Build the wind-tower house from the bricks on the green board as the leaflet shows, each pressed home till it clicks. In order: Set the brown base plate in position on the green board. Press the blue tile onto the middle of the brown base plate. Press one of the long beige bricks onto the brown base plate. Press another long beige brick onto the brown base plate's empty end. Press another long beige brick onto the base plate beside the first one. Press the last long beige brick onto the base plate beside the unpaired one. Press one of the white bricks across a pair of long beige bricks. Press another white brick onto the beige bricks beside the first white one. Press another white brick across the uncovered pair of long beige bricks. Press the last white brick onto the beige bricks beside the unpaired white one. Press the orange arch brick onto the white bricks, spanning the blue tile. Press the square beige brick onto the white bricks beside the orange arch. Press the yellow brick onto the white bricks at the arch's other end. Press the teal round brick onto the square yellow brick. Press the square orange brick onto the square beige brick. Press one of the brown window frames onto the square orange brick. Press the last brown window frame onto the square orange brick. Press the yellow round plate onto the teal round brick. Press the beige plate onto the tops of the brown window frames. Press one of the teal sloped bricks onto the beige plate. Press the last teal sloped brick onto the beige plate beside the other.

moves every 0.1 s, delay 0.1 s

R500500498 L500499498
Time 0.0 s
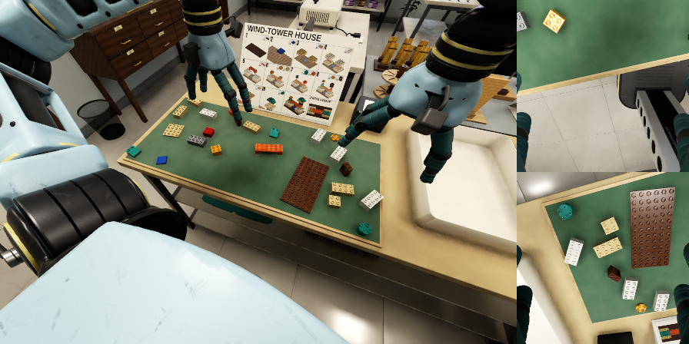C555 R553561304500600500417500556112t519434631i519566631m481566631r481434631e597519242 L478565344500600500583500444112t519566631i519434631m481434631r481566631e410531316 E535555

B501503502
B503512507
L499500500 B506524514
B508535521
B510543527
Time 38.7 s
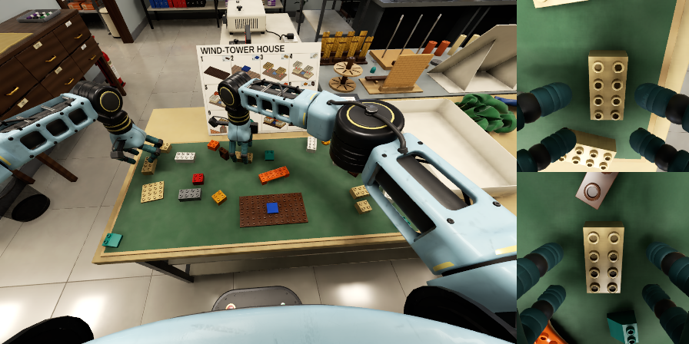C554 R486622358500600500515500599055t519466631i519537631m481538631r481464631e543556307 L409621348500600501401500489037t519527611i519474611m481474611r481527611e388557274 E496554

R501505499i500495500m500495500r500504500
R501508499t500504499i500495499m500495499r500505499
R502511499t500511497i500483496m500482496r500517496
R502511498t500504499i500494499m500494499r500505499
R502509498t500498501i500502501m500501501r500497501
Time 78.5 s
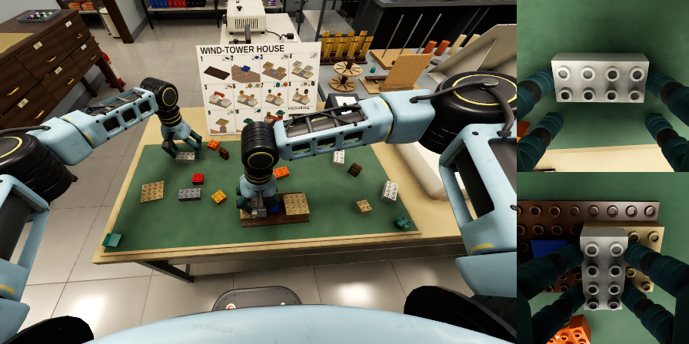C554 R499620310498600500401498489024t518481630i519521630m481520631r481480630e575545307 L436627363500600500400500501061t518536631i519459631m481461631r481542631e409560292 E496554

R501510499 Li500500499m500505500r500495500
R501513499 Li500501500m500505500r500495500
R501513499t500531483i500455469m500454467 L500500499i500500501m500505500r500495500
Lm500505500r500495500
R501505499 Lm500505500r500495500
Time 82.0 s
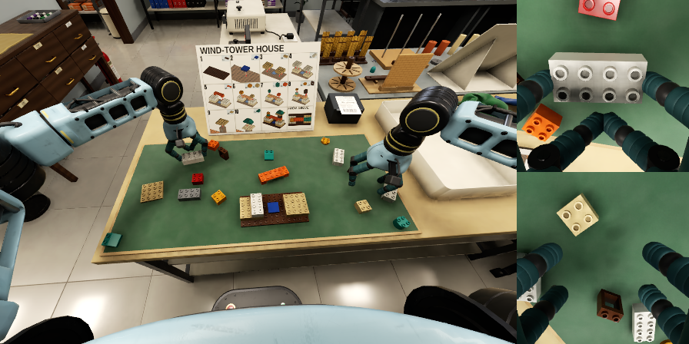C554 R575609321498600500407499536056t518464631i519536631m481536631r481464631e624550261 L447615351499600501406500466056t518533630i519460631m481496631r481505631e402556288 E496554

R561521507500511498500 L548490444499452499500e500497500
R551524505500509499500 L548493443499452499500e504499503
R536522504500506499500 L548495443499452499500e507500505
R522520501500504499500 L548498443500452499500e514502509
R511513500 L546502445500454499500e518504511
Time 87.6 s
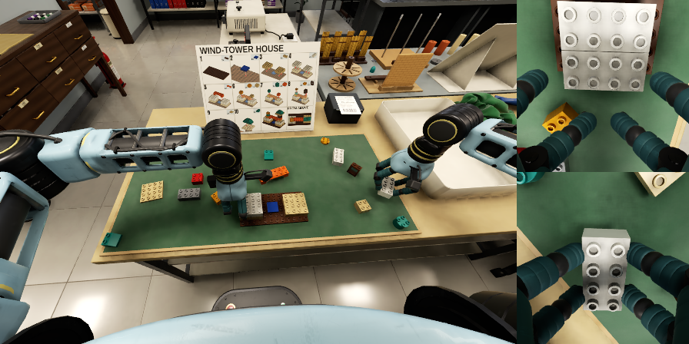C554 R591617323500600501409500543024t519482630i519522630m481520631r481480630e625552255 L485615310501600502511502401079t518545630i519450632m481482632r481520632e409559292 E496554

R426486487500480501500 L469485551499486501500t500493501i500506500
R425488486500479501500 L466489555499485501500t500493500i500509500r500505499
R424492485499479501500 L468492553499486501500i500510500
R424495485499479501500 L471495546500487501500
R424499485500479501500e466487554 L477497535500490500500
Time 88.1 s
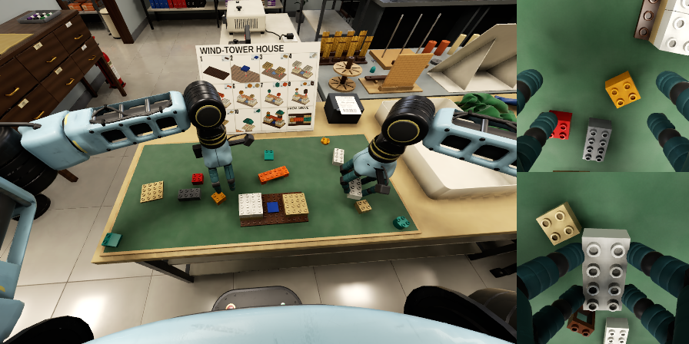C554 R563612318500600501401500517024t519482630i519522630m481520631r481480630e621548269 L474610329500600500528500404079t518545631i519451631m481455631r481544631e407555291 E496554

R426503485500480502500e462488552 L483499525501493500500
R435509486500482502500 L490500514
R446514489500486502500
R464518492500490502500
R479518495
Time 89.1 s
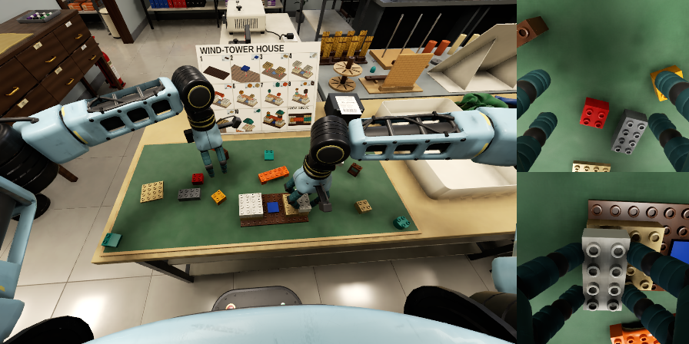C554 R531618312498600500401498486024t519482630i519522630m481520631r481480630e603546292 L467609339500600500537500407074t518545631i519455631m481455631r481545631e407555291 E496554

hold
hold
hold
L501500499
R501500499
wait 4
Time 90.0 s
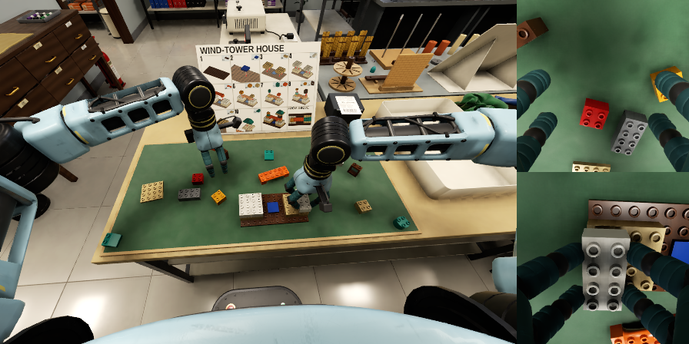C554 R531618312498600500401498486024t519482630i519522630m481520631r481480630e604546292 L468609339500600500537500407074t518545631i519455631m481455631r481545631e408555291 E496554

R499500499
R498501499500500499500
R498502498
R499503498
R499502499
hold
R499501500 L500499499
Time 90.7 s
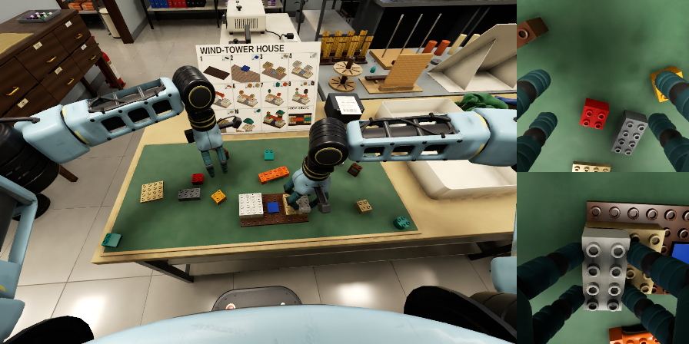C554 R531619312499600500401499486024t519482630i519522630m481520631r481480630e603546293 L468609339500600500537500407074t518545631i519455631m481455631r481545631e408555291 E496554

R500501501
R501501500
R501501499
R501503499
R500506498
R500510498
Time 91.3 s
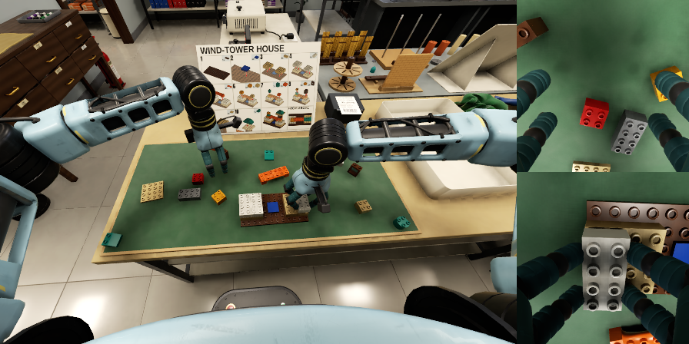C554 R531620313499600501401499486024t519482630i519522630m481520631r481480630e603546293 L468609339500600500537500407074t518545631i519455631m481455631r481545631e408555292 E496554

R500513498
R500513499499500500500
Rt500531482m500455468
R500505499
R500501498
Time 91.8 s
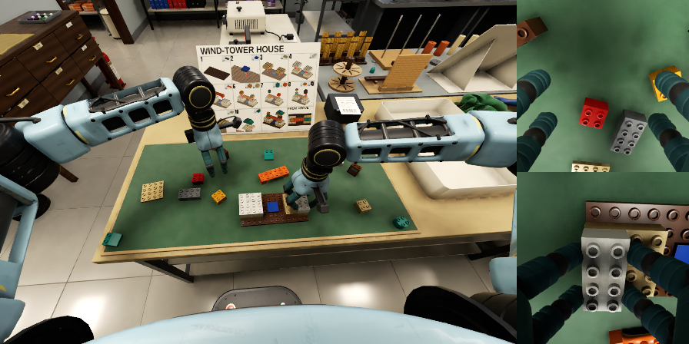C554 R531621313498600501401499486024t519481630i519522630m481520631r481479630e603547294 L468609339500600500537500407074t518545631i519455631m481455631r481545631e408555292 E496554

R500500498
hold
R500500498
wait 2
Rt500524488i500463480m500463479r500536480
R500498499t500509497i500486495m500486495r500513495
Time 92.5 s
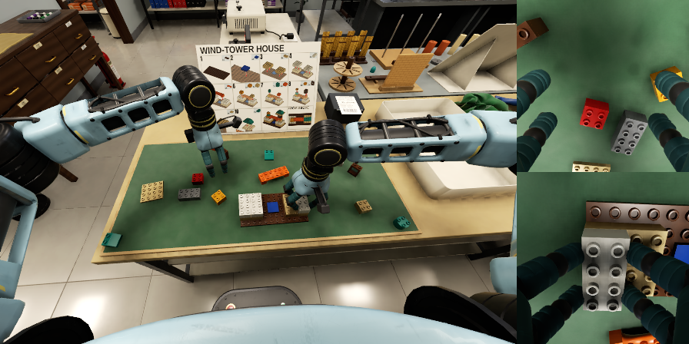C554 R531620312499600500401499486024t519481630i519522630m481520631r481479630e603547293 L468609339500600500537500407074t518545631i519455631m481455631r481545631e408555291 E496554

R500493499t500499500i500501500m500501500r500499500
R501486500t500497500i500503500m500503500r500497500
R505481507500495500500t500495500i500504500m500505500r500495500
R511480515500489500500t500481500i500517500m500518499r500482500e505489494
R521482528500481499500t500470501i500529500m500530499r500471500e508492492
R529486539500474499500i500524500m500526500e508495492
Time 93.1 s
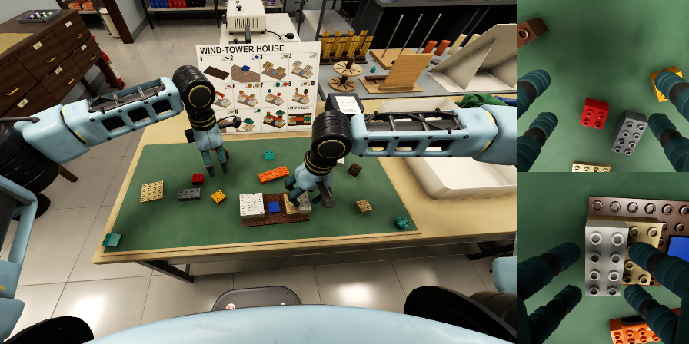C554 R532616314499600500402499482038t519474630i519528631m481527631r481473630e604545291 L468609339500600500537500407074t518545631i519455631m481455631r481545631e408555291 E496554

R536491549500467499500i500515500m500516500r500484500
R541495554500463499500
R543499558501460499500
R544503559501460499500
R544507559502460499500
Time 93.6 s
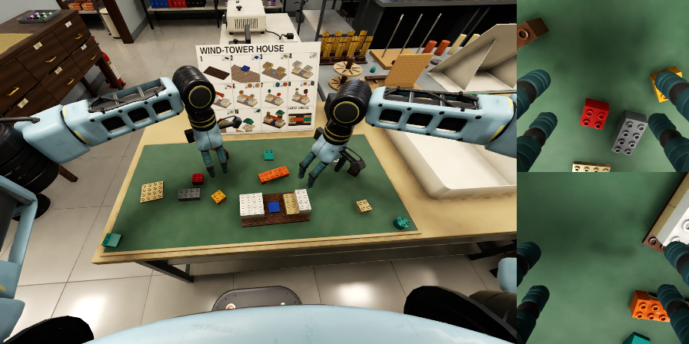C554 R544612331499600499415498447087t519448631i519552631m481552631r481448631e607545289 L468609339500600500537500407074t518545631i519455631m481455631r481545631e408555291 E496554

R542511556502462499500
R537514549502466499500e488506511
R531516540502472499500
R522516528502480499500
R514515518502487499500
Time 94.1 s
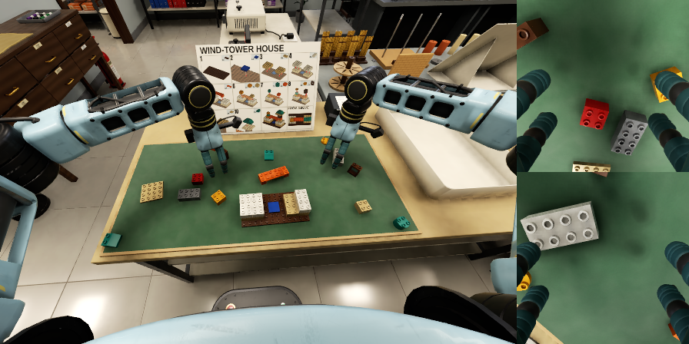C554 R561616355499600499456498410088t519448631i519552631m481552631r481448631e603547292 L468609339500600500537500407074t518545631i519455631m481455631r481545631e408555291 E496554

R507511509501493499500
hold
hold
hold
hold
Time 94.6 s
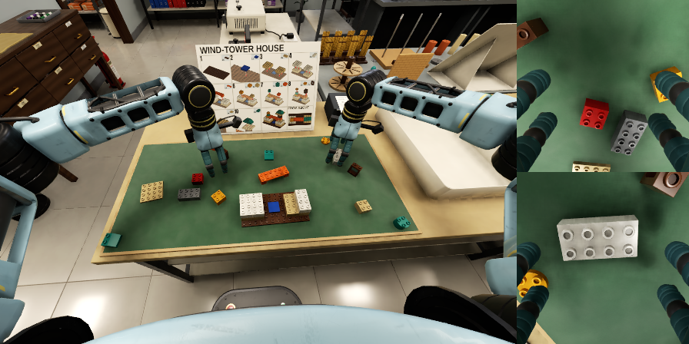C554 R565620360500600499467499406088t519448631i519552631m481552631r481448631e601549294 L468609339500600500537500407074t518545631i519455631m481455631r481545631e408555291 E496554

R500506500501497500500t499506500i500495500m500495500r500506500
R500512500501495500500
R500515500501495500500m500495500
R500514500t500506500i500495500m500495500r500505500
R499510499t500506500i500495500m500495500r500506500
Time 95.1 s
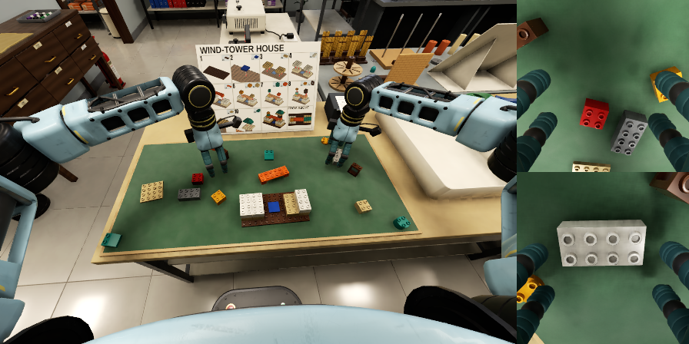C554 R565624360500600500471500404078t518454631i519548631m481547631r481453631e601550294 L468609339500600500537500407074t518545631i519455631m481455631r481545631e408555291 E496554

R499507499i500495500m500495500
Rt500505500i500495500m500495500r500505500
R500501499t500505500i500495500m500495500r500505500
Rt500505500i500495500m500495500r500505500
Rt500505500i500495500m500495500r500505500
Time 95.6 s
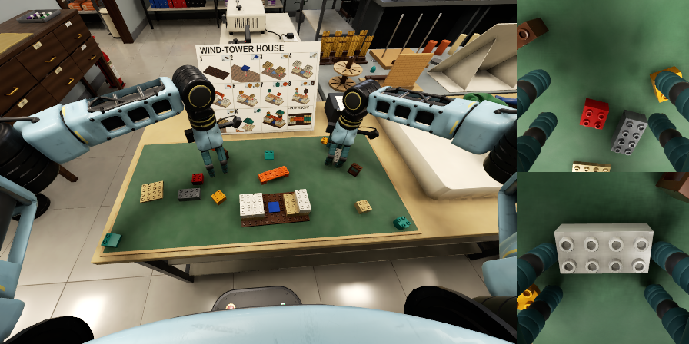C554 R565627360500600501472501404063t518462631i519541631m481541631r481460631e601552295 L468609339500600500537500407074t518545631i519455631m481455631r481545631e408555291 E496554

Rt501500500i500500499m500495500r500505500
Rm500495500r500505500
Rt500499500m500495500r500505500
Rm500495500r500505500
Ri500500501m500495500r500505500
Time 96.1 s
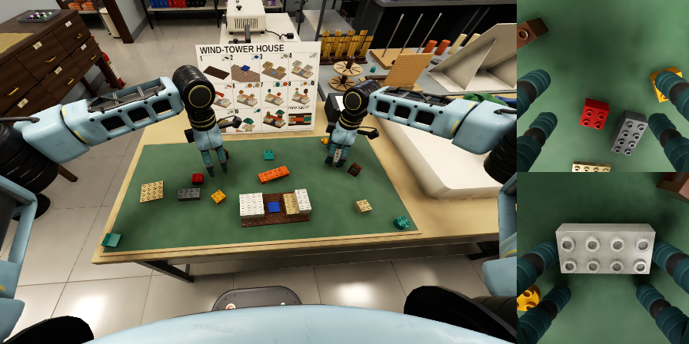C554 R565627360500600501472501404063t519462631i519541630m481534631r481467631e601552294 L468609339500600500537500407074t518545631i519455631m481455631r481545631e408555291 E496554

Rm500495500r500505500
Rm500495500r500505500
Rm500495500r500505500
Rm500495500r500505500
Rm500495500r500505500
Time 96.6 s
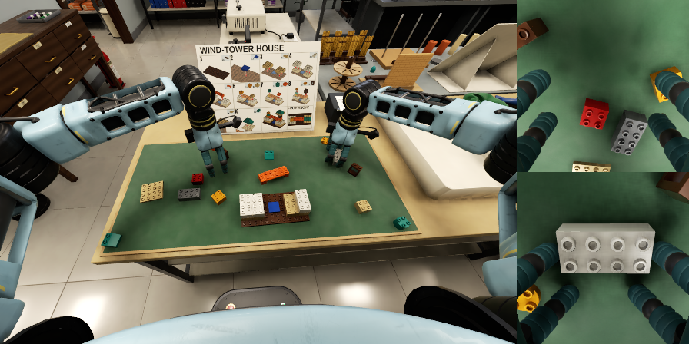C554 R565627360500600501472501404063t519462631i519542631m481527631r481474631e601552294 L468609339500600500537500407074t518545631i519455631m481455631r481545631e408555291 E496554

Rm500495500r500505500
Rm500495500r500505500
Rm500495500r500505500
Rm500495500r500505500
Rm500495500r500505500
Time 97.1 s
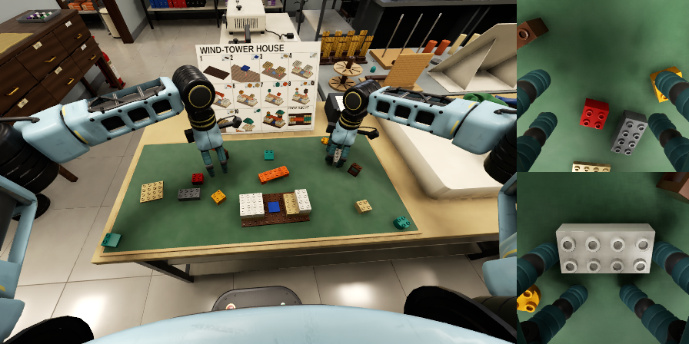C554 R565627360500600501472501404063t519462631i519542631m481520631r481481631e601552294 L468609339500600500537500407074t518545631i519455631m481455631r481545631e408555291 E496554

Rm500495500r500505500
Rm500495500r500505500
Rm500495500r500505500
Rm500495500r500505500
Rm500495500r500505500
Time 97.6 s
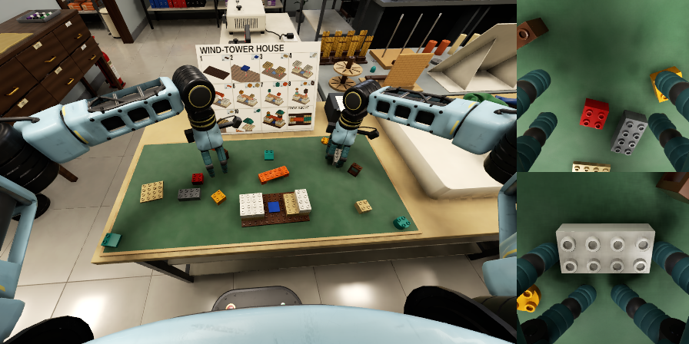C554 R565627360500600501472501404063t519462631i519542631m481513631r481487631e601552294 L468609339500600500537500407074t518545631i519455631m481455631r481545631e408555291 E496554

Rm500495500r500505500
Rm500495500r500505500
Rm500495500r500505500
Rt500507499i500490499m500492496r500508496
Rt500521496i500468494m500474484r500525484
Rt500503500i500496500m500495498r500505498
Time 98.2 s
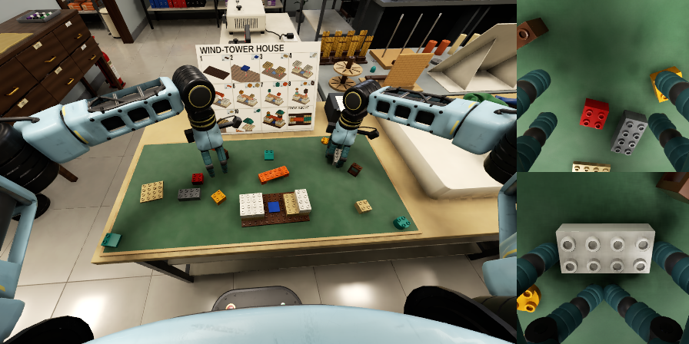C554 R565627360500600501472501404061t519463631i519541631m481507631r481494631e601552294 L468609339500600500537500407074t518545631i519455631m481455631r481545631e408555291 E496554

Rt500515498i500475496m500478488r500522488
Rt500528492i500456486m500464473r500535473
Rt500536487i500447477m500458461r500542461
Rm500458462r500541462
Rt500535487i500446475m500458461r500542461
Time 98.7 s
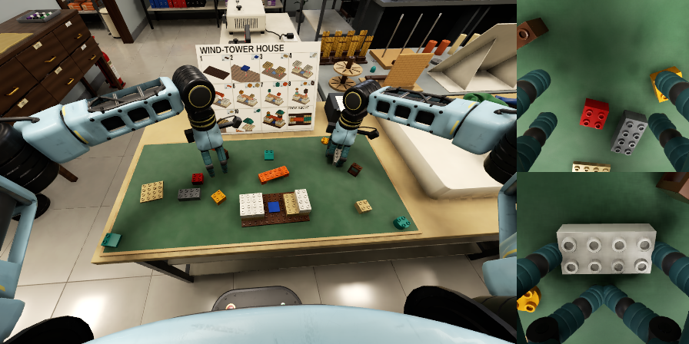C554 R565627360500600501472501404056t519467630i519539631m481505630r481496630e601552294 L468609339500600500537500407074t518545631i519455631m481455631r481545631e408555291 E496554

R499494499
R499488498
R494479493500499500500
R487473486500497500500
R476470475500495500500e505487496
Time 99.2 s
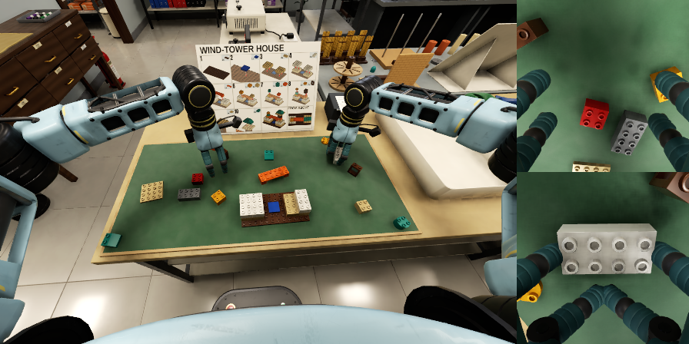C554 R564623359500600501473501404056t519467630i519539631m481505630r481496630e601551294 L468609339500600500537500407074t518545631i519455631m481455631r481545631e408555291 E496554

R465471465499492500500e505486495
R457473457499491500500e503485496
R452476451499489500500
R450479448498489500500
R448482447498488500500
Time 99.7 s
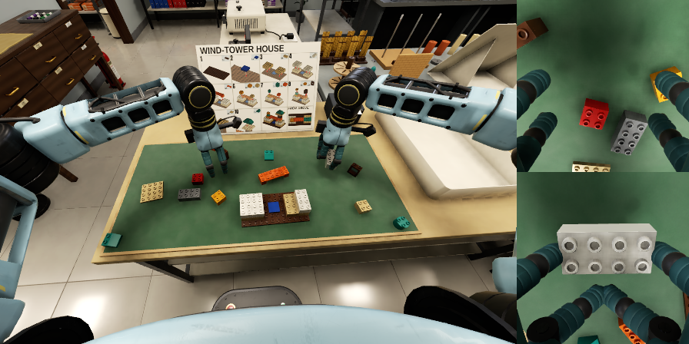C554 R549612345500600501484501401056t519467630i519539631m481505630r481496630e604545292 L468609339500600500537500407074t518545631i519455631m481455631r481545631e408555291 E496554

R448485446498488500500
R447488446498488500500e483490512
R447492446498488500500
R448497447498489500500
R454503452498490501500
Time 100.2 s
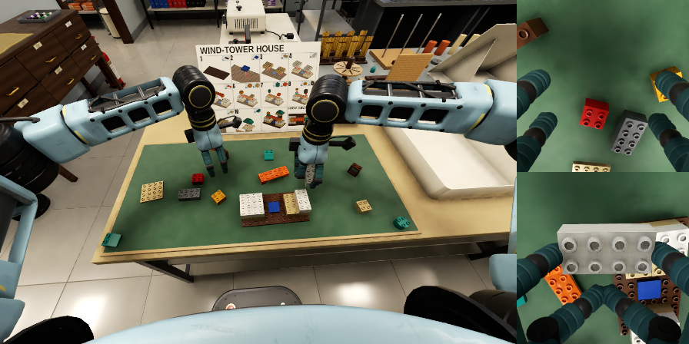C554 R529607324501600500500500400056t519467630i519539631m481505630r481496630e599542295 L468609339500600500537500407074t518545631i519455631m481455631r481545631e408555291 E496554

R462510460499492501500
R474519472499494501500
R485527483
R493528492
R498524496
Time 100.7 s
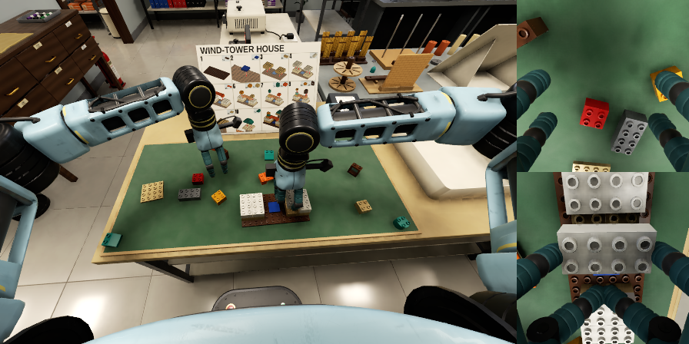C554 R517613312501600499509499400056t519467630i519539631m481505630r481496630e591543300 L468609339500600500537500407074t518545631i519455631m481455631r481545631e408555291 E496554

R500515498e496503502
Re498502501
hold
R500501499
hold
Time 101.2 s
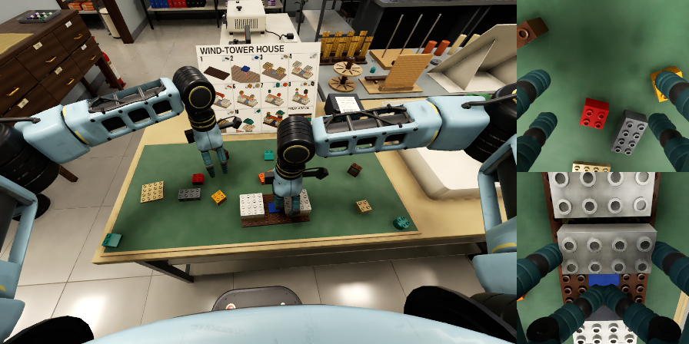C554 R517619312500600499509499400056t519467630i519539631m481505630r481496630e590545301 L468610339500600500537500407074t518545631i519455631m481455631r481545631e408555291 E496554

hold
R501495500500499500500
R502492500500499499500
R503496500
R502502500500499499500
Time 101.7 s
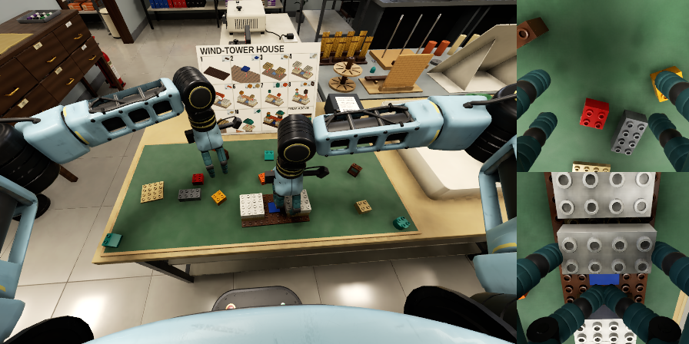C554 R517618312500600498510498400056t519467630i519539631m481505630r481496630e590545301 L468610339500600500537500407074t518545631i519455631m481455631r481545631e408555291 E496554

R501505500
hold
hold
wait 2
R502501499
R504502500501500501500
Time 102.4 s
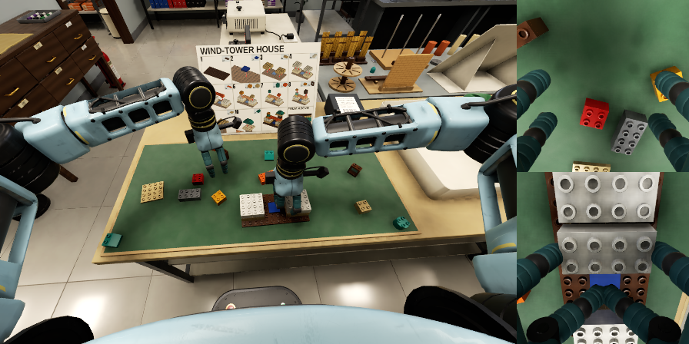C554 R517619312501600498510498401056t519467630i519539631m481505630r481496630e590546301 L468610339500600500537500407074t518545631i519455631m481455631r481545631e408555291 E496554

R504503499
R502503499
R501502498
R500502499
hold
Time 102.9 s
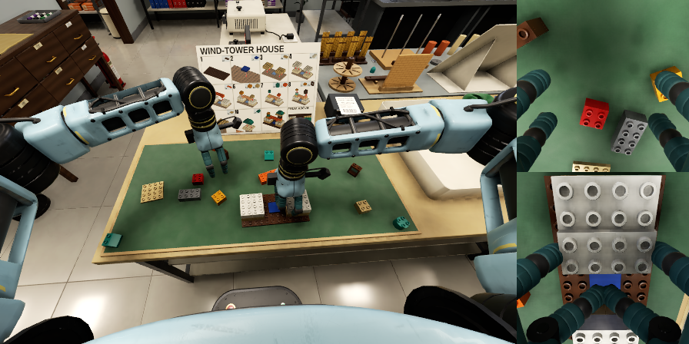C554 R518620312500600499510499401056t519467630i519539631m481505630r481496630e591546300 L468610339500600500537500407074t518545631i519455631m481455631r481545631e408555291 E496554

R500501501
hold
R500502500
R500503499
R500506499t500534488
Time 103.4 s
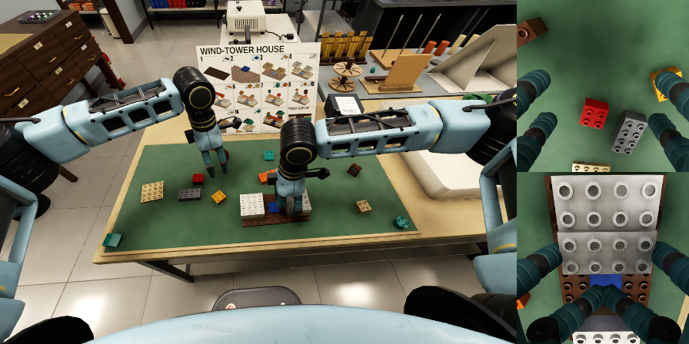C554 R518620313500600499510499401056t519467630i519539631m481505630r481496630e591547301 L468610339500600500537500407074t518545631i519455631m481455631r481545631e408555292 E496554

R500510499
R500513499
R500513499
R500509499
R500505499
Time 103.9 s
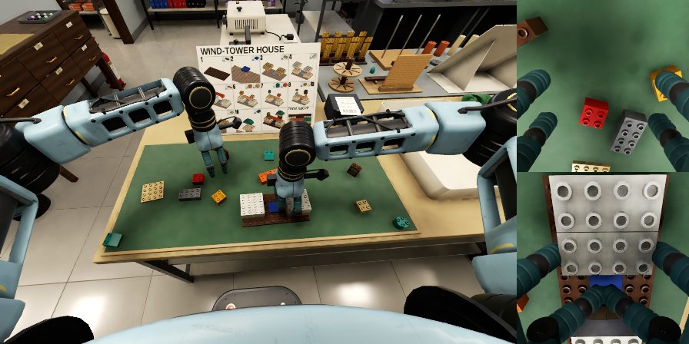C554 R518622313501600499510499401056t519467630i519539631m481505630r481496630e591547302 L468610339500600500537500407074t518545631i519455631m481455631r481545631e408555292 E496554

R500500499
R500499499
hold
hold
hold
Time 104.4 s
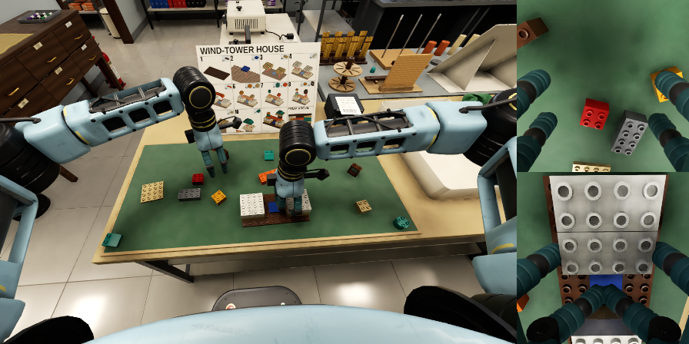C554 R518621313501600499510499401056t519467630i519539631m481505630r481496630e591547301 L468610339500600500537500407074t518545631i519455631m481455631r481545631e408555291 E496554

Rt500527492i500457486m500465473r500535473 Lt500495500i500505500m500504500r500495500
R500498499t500509498i500484498m500486493r500513493
R500493499t500499500i500501500m500501500r500499500e498495500 L503500499t500495500i500505500m500504500r500495500
R500487499t500497500i500503500m500503500r500497500e499490499 L507500499t500495500i500505500m500504500r500495500
R503480499500504500500t500495500i500505500m500505499r500495499e502488497 L513501499i500505500m500504500r500495500
R507477499500509500500t500483501i500516500m500527500r500473500e508490494 L518501499m500505500
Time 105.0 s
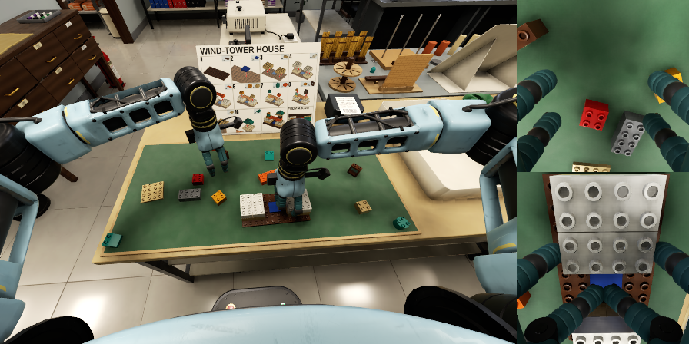C554 R518620312500600499510499401061t519465630i519542631m481507631r481493631e591546300 L469610339500600500537500407063t518539631i519460631m481459631r481540631e408555292 E496554

R515478499500520500500t500483501i500516500m500536501r500463501e514491490 L526502499t500496500i500506500m500506500r500494500
R523483499500532500500t500491501i500509500 L532503499500499500500t500489499i500516498m500516498r500484498
R532488499500544500500t500502500i500499500m500519499 L539504499t501500500i500501500m500501500r500501500
R539491499500553500500t500506500i500492500 L544505499t500503500i500497500r500504500
R543494499500558500500t500505500i500490500 L547506499e540500512
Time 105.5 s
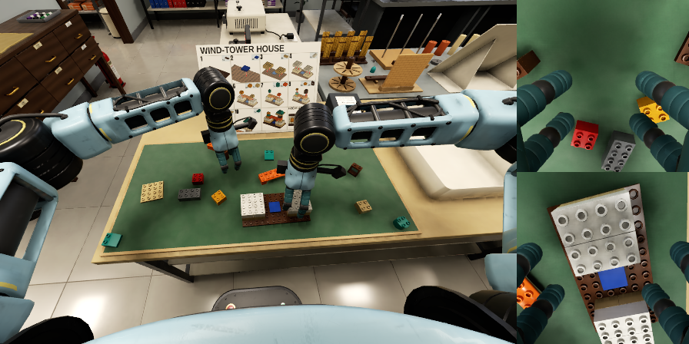C554 R525612312500600499480499402089t518450631i519555631m481541632r481459632e598542296 L479610339499600500538500407043t518530631i519472630m481470631r481528631e416556295 E496554

R544497498500561500500i500492500r500498499 L548507499
R545499499500562500500e531505467 L548508499i500498500
R545500499499563499500e531504465 L547509499
R545501499499563499500 L544510499
R545503498499564499500 L540511498
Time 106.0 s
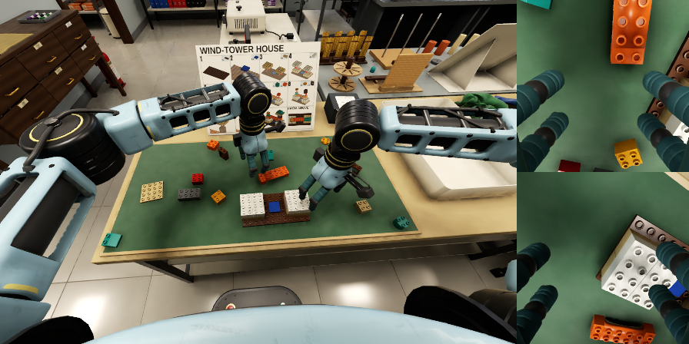C554 R542610313499600500414499449075t518455631i519546631m481545631r481455631e612544283 L497614339499600499538500408055t518536631i519465631m481464631r481536631e433556299 E496554

R545504498500564499500 L532512499
R545505498500563499500 L525512499
R545507499500563499500 L516511499
R544508499500563499500 L510509499
R543510499500561499500 L505506499
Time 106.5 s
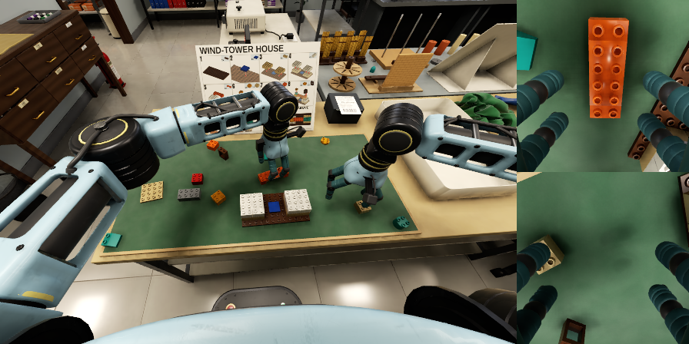C554 R560612313499600500406499534074t519455631i519545631m481545631r481455631e621548267 L510618340499600499538500408055t518536631i519464631m481464631r481536631e445559300 E496554

R541511498500558499500
R536513498500551499500
R530514498500542499500 L499500499
R521514499500530499500
R513513499500520499500
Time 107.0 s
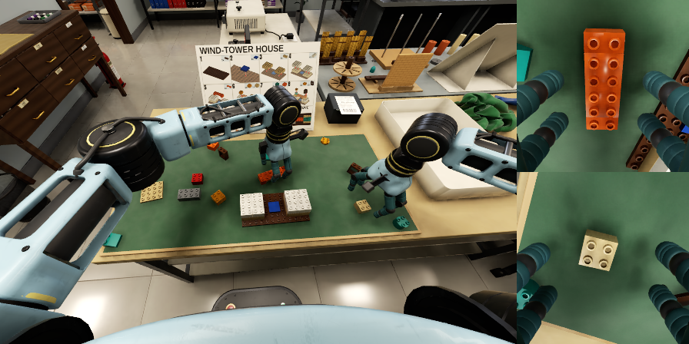C554 R576617313500600500455500590074t519455631i519545631m481545631r481455631e625552255 L512620340499600500538500407055t518536631i519464631m481464631r481536631e446560300 E496554

R507509499
hold
hold
hold
hold
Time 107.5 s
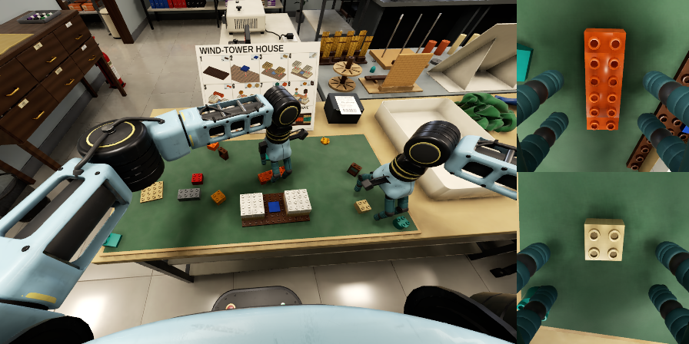C554 R580621313500600500472500596074t519455631i519545631m481545631r481455631e626553253 L512620340500600500538500407055t518536631i519464631m481464631r481536631e446560300 E496554

hold
hold
R498499499
L498499499
hold
R499499499500501500500
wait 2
R499499499
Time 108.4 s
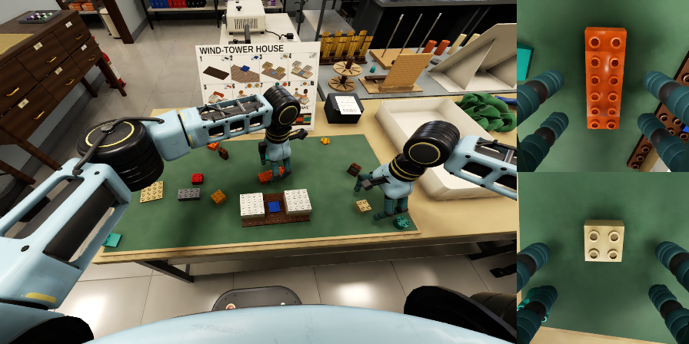C554 R579621313500600500472500596074t519455631i519545631m481545631r481455631e626553253 L511620340500600500538500407055t518536631i519464631m481464631r481536631e446560300 E496554

hold
L499503498t500495500i500505500m500505500r500495500
L500509498500501499500
L500514498t500495500i500505500m500505500r500495500
L500515499t500495500i500505500m500505500r500495500
L500513499t500495500i500505500m500505500r500495500
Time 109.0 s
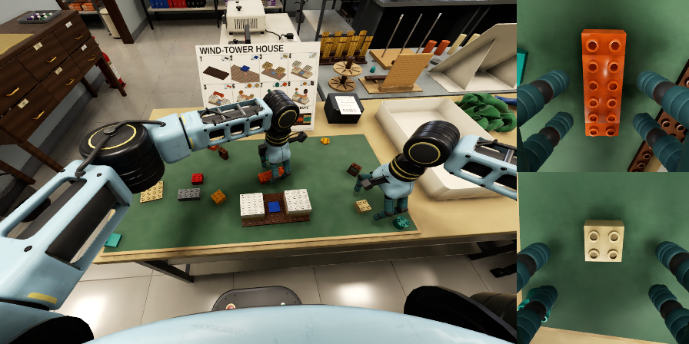C554 R579621313500600500473500596074t519455631i519545631m481545631r481455631e626553253 L512623340500600500537500407046t518531631i519469631m481469631r481532631e446561299 E496554

L500509499t500495500i500505500m500505500r500495500
L499506499t500495500i500505500m500506500r500495500
Lt500495500i500505500m500506500r500495500
Lt500495500i500505500m500506500r500495500
Lt500495500i500505500m500506500r500495500
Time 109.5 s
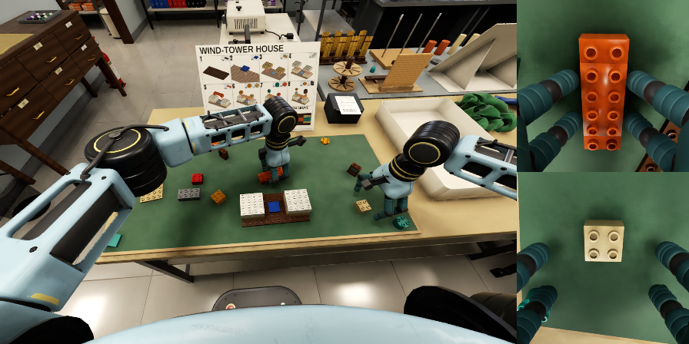C554 R579621313500600500473500596074t519455631i519545631m481545631r481455631e626553253 L512626340500600500537500407032t518523631i519476631m481476631r481525631e447563299 E496554

Lt500499500i500505500m500506500r500495500
Lt500494498i500509498m500510497r500491498
Lt500481492i500528488m500529487r500472488
Lt500470484i500542473m500543472r500457473
Lt500467482i500546468m500546467r500454468
Lt500469483r500455469
